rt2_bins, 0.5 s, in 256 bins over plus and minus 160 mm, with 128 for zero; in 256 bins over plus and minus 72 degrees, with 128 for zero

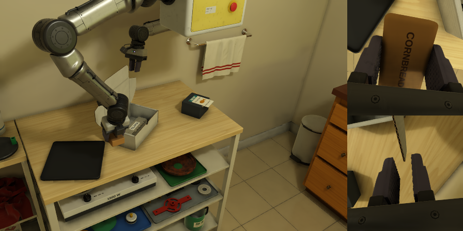R 304 138 246, -15 24 -96, 85 52 0, 19. L -1 417 149, 36 -2 -93, -5 -100 0, 55. Base. Camera -939 853 912, 66 -52 -55, -59 -81 5

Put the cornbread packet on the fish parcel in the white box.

0 128 128 128 128 128 128 204 185 50 120 128 128 73 113 128 128 128
